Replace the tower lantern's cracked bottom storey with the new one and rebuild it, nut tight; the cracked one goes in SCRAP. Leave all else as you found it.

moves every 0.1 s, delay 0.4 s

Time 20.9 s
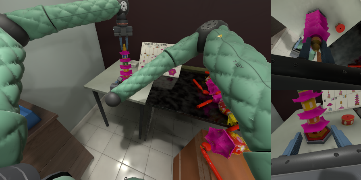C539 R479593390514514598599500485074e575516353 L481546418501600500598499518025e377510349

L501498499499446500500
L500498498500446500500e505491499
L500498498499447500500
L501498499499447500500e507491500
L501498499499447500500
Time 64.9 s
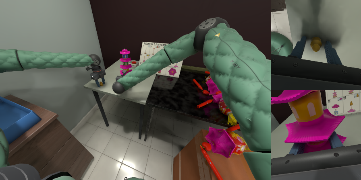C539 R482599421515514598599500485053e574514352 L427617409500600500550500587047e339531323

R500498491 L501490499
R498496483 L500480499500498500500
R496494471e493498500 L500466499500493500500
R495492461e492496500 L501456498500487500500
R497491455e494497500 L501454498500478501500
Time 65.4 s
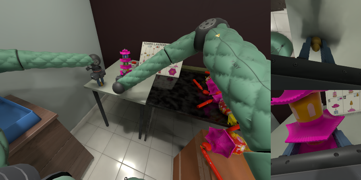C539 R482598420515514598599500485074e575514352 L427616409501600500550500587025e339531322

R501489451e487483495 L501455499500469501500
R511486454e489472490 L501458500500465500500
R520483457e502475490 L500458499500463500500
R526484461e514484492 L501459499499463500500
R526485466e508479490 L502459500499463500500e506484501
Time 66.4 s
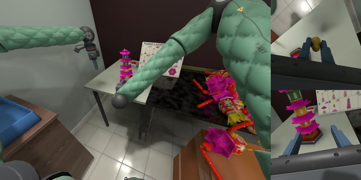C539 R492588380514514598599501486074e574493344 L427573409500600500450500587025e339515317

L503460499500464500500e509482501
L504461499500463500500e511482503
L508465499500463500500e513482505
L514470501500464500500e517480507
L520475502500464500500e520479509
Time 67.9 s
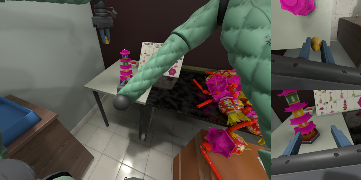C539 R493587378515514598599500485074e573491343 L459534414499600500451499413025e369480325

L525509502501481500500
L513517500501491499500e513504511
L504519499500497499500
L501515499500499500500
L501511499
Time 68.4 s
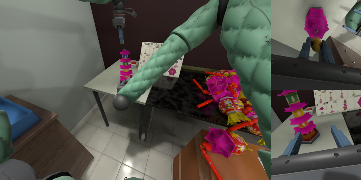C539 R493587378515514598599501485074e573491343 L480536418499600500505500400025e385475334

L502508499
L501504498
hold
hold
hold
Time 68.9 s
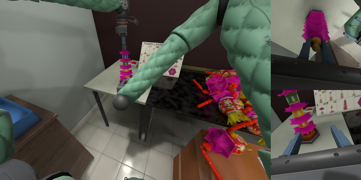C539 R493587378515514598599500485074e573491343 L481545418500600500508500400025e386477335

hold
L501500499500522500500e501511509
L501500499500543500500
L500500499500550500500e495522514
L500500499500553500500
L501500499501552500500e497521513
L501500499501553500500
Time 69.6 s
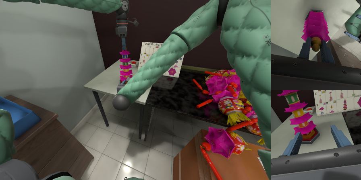C539 R493587378515514598599500485074e573491343 L481545418500600500486500401025e384480337

L501500499501552500500e498520512
L500499499500553500500
L501499499500551500500e499520511
L501499499500551500500
L501499498500552500500e500518510
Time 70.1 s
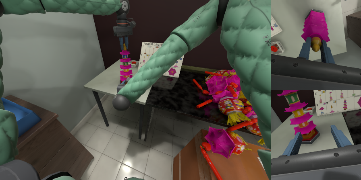C539 R493587378515514598599500485074e573491343 L481545418500600500410500457025e380490341

L501499498500552500500
L501499499501551500500e500517509
L501499499500552500500
L501499498500552500500e501516509
L501499499500552500500
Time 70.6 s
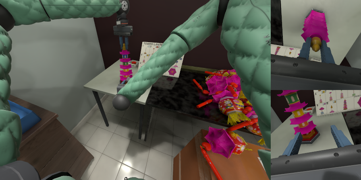C539 R493586378515514598599500485074e573490342 L481545418500600500414500551025e378498345

L501499499500552500500e502515508
L501499499501551500500
L501499498501552500500e502515508
L501499499500552500500
L501499499500552500500e502514507
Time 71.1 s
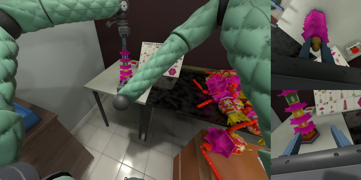C539 R493587378515514598599500485074e573491343 L481545418500600500495500600025e377505347

L501499499501551500500
L501499498501552500500e502513506
L501499499500552500500
L501499499500552500500e503512506
L501499498500552500500
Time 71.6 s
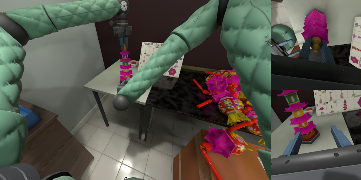C539 R493587378515514598599500485074e573491343 L481545418500600499580500560025e377511350

L501499498501552500500e502514506
L501499499500548500500
L501499499500529500500
L501499499500510500500
hold
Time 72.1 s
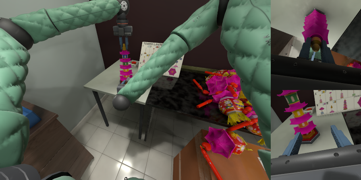C539 R493587378515514598599500485074e573490342 L481545418500600500594500466025e377516352

hold
L501499499500500500512
hold
hold
hold
L501498498500488500500e502499501
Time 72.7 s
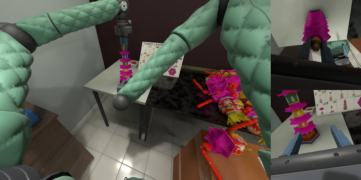C539 R493587378515514598599500485074e573491343 L481545418500600500576500435025e377518353

L501498498500466500500
L500497498500451500500e502494499
L500499498500446500500
L501498499500445500500e503492499
L501498499500445500500
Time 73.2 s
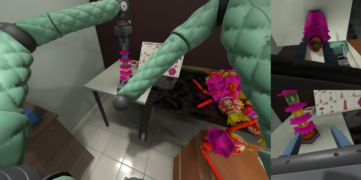C539 R493587378515514598599500485074e573491342 L481546418500600500585500447037e377517352

L501497499500445500500e503492499
L501498499500445500500
L501498498500446500500e504492499
L501498498500445500500
L501498499500445500500e505491499
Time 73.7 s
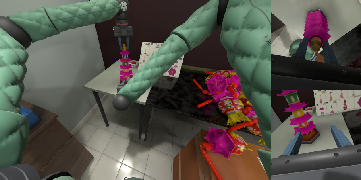C539 R493587378515514598599500485074e573491343 L481546418500600500589500545037e377511350

L501498499500445500500
L501498499500445500500e505490498
L501498499500446500500
L501497498500447500500e506490499
L501498498500446500500
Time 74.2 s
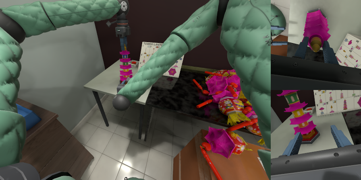C539 R493587378515514598599500485074e573491343 L481546418500600500507500600037e377504347

L501498499500446500500e507490499
L501499499500446500500
L501498499500446500500e507489498
L501498498500446500500
L501497498500445500500e508487497
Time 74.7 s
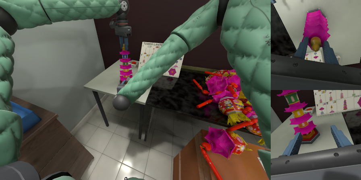C539 R493587378515514598599500485074e573491343 L481546418500600500417500556037e378497344

L501498499500446500500e509486497
L501498499500447500500
L501498499500446500500e509487496
L500498499500459500500
L501497498501479500500
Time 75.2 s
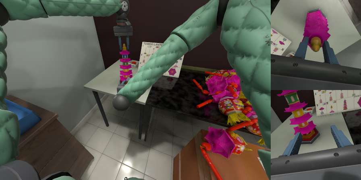C539 R493587378515514598599500485074e573491343 L481545418500600500409499458037e381488341

hold
hold
hold
L501498499500501500463
hold
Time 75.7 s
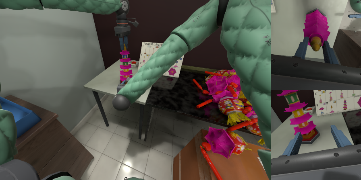C539 R493587378515514598599500485074e573491343 L481545418500600500458500409037e383483338

L501498499500500500500
hold
L501498498500511500500
L501499498500532500500e500514510
L501499499500546500500
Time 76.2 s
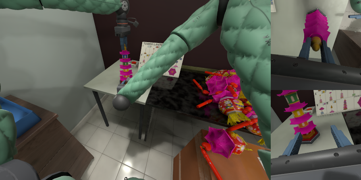C539 R493587378515514598599500485074e573491343 L481545418500600500457500410025e383483338

L501499499500550500500e498520512
L501499499500551500500
L501499498500550500500e499519511
L501499498500550500500
L501499498500550500500e500518510
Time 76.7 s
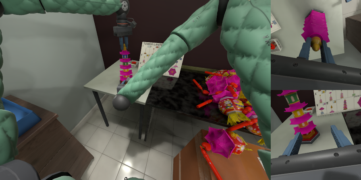C539 R493587378515514598599500485074e573491343 L481545418500600500413500451025e381489341

L501499499500551500500
L501499499500551500500e501517510
L500499499500551500500
L501499498500552500500e501516509
L501499498500551500500
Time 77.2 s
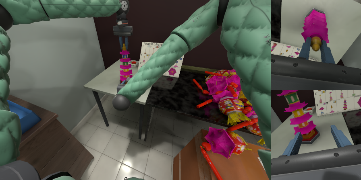C539 R493586378515514598599500485074e573490342 L481545418500600500410500543025e378497344

L501499499500551500500e502516509
L501499499500551500500
L501499498501552500500e502515508
L501499499501550500500
L500499499501551500500e502514507
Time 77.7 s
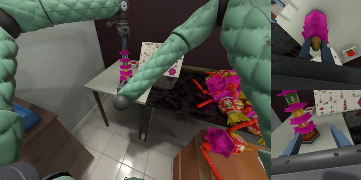C539 R493587378515514598599500485074e573491343 L481545418500600500484500599025e377504347

L501499499501550500500
L501499499501550500500e503513507
L501499499501551500500
L501499499500550500500e502513506
L501499499500551500500
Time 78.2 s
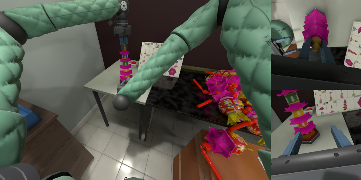C539 R493587378515514598599500485074e573490343 L481545418500600500573500569025e377510350

L501499499500551500500e502513506
L501499499500550500500
L501499499500551500500e503513506
L501499499500540500500
L501499499500519500500
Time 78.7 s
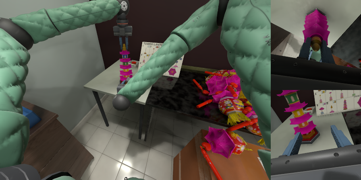C539 R493587378515514598599500485074e573491343 L481546418500600500598500479025e377515352

hold
hold
L501499499500500500512
hold
hold
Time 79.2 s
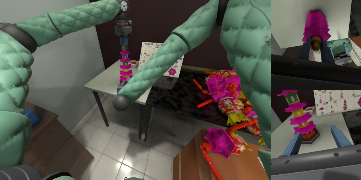C539 R493587378515514598599500485074e573491343 L481546418500600500572500431025e377518353

hold
L501498498500497500500
L501498498500479500500e501499500
L501498498501459500500
L501497498501450500500e502494499
L501498499500450500500
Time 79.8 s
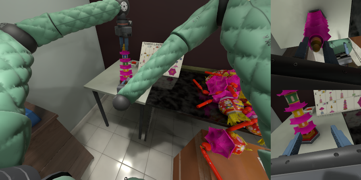C539 R493587378515514598599500485074e573491342 L481546418500600499573500431037e377518353

L501498499500449500500e502494499
L501499499500449500500
L500498498500449500500e503493499
L500498499500449500500
L501498499500449500500e503493499
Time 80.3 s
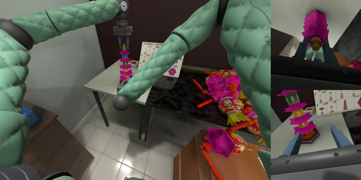C539 R493587378515514598599500485074e573490343 L481545418500600500600500504037e377513351

L501499499500450500500
L501497498500450500500e504492499
L501498498500450500500
L501498499500449500500e505491499
L501499499500449500500
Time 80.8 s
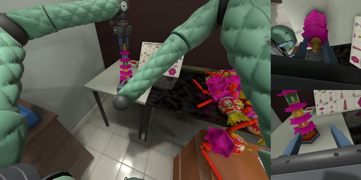C539 R493587378515514598599500485074e573491343 L481546418500600500553500585037e377508349

L501498499500449500500e505491499
L501498498500450500500
L501498498500449500500e506491499
L501498499500449500500
L501498499500450500500e507490498
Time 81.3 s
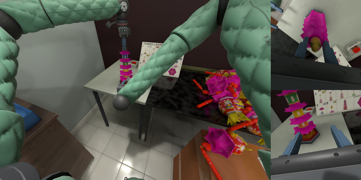C539 R493587378515514598599500485074e573491343 L481546418500600500461500592037e377501346

L501498499500448500500
L501498498500450500500e507490498
L501498499500449500500
L501498499500450500500e508489498
L501499498500449500500
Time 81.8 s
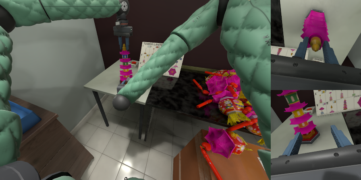C539 R493587378515514598599500485074e573490342 L481546418500600500402500520037e379494343

L501498498501450500500e508488498
L501498499500453500500
L501497499500471500500
L500499499500489500500
hold
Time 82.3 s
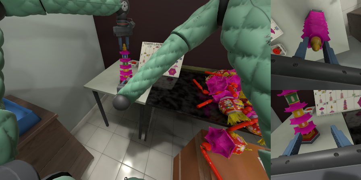C539 R493586378515514598599500485074e573490343 L481546418500600500428500430037e381486340

hold
L502498498500500500463
hold
hold
hold
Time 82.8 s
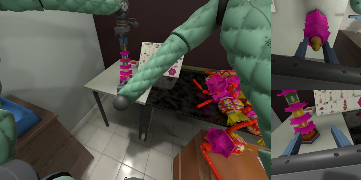C539 R493587378515514598599500485074e573491343 L481546418500600500457500410037e382484339

hold
hold
L500498499500504500500e504503504
L500499499500522500500e502509507
L501499499501541500500
L501499499501549500500e498520512
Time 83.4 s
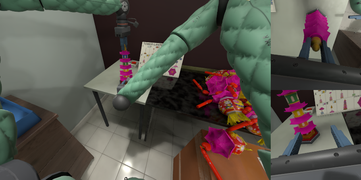C539 R493587378515514598599500485074e573491343 L481546418500600500458500409025e382484339

L501498499500550500500
L501499498500551500500e499519511
L501499498501550500500
L501499498501550500500e499518510
L501499499500550500500
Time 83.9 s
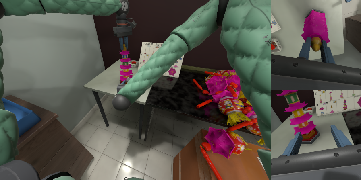C539 R493587378515514598599500485074e573491343 L481546418500600500413500451025e380490341

L501499499500550500500e501517510
L501499499500550500500
L501499499500551500500e501516509
L501498499500552500500
L501499498500551500500e502516509
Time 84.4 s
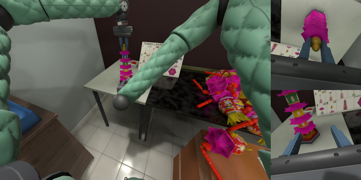C539 R493587378515514598599500485074e573490343 L481546418500600500410500544025e378498345

L501499498500550500500
L501499498500550500500e502515508
L501499499500551500500
L501499499500551500500e502514507
L501499498500551500500
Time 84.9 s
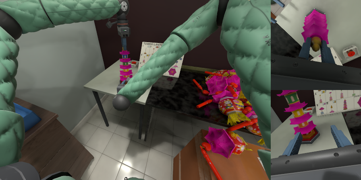C539 R493587378515514598599500485074e573491342 L481546418500600500485500599025e377505347

L501499498500552500500e502515507
L501498499500551500500
L501498499500551500500e503512506
L501498498501552500500
L501499498501551500500e502513506
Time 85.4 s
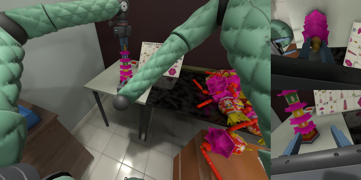C539 R493587378515514598599500485074e573491343 L481546418500600500572500569025e377511350

L501499499500551500500
L501499499500551500500e503512506
L501498498500547500500
L501498498500529500500
L501498498500510500500
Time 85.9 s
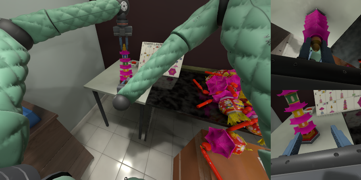C539 R493587378515514598599500485074e573491342 L481546418500600500598500479025e377516352

hold
hold
L501498499500500500512
hold
hold
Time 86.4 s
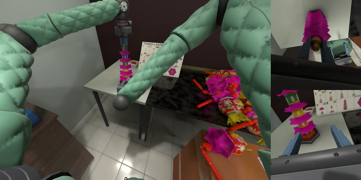C539 R493587378515514598599500485074e573491342 L481546418500600500572500431025e377519353

hold
L501499499500496500500
L501499499500478500500e502498500
L501499498500459500500
L501497498500452500500e502494499
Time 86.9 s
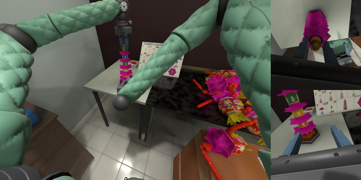C539 R493587378515514598599500485074e573491343 L481546418500600500572500431037e377519353

L501498499500450500500
L501498499500449500500e502494499
L501499499500449500500
L501498499500449500500e503493499
L501498498500449500500
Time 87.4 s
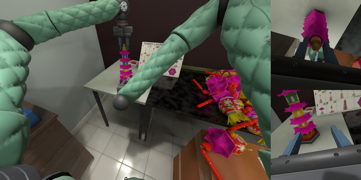C539 R493587378515514598599500485074e573490342 L481546418500600500600500494037e377515351

L501497498500449500500e503493499
L500499499500450500500
L501498499500450500500e504492499
L501499499500448500500
L501497498500450500500e505491499
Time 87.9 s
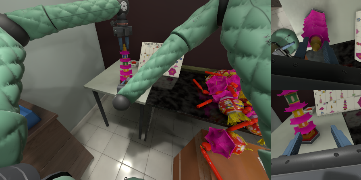C539 R493587378515514598599500485074e573490342 L481546418500600500561500579037e377509349

L501498498500449500500
L501498499500449500500e506492500
L501498499500449500500
L501498499500450500500e506491499
L501498499500449500500
